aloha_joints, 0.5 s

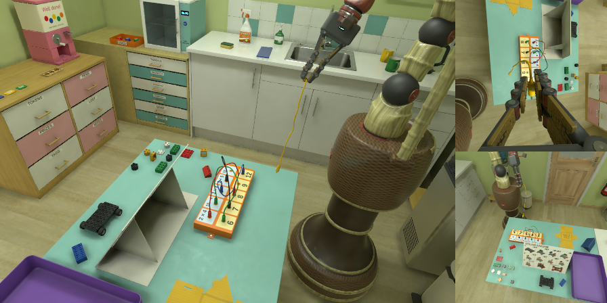R joints -47 -19 16 108 -6 48 135, 382 349 568, 36 27 -89, 92 4 38, 12. Torso joints 260. Base. Camera 356 1229 887, 23 -76 -60, -94 -33 6
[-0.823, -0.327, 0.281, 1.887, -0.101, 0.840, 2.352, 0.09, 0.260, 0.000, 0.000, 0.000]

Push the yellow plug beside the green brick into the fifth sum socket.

[-0.823, -0.327, 0.281, 1.887, -0.101, 0.840, 2.352, 0.00, 0.260, 0.000, 0.000, 0.000]
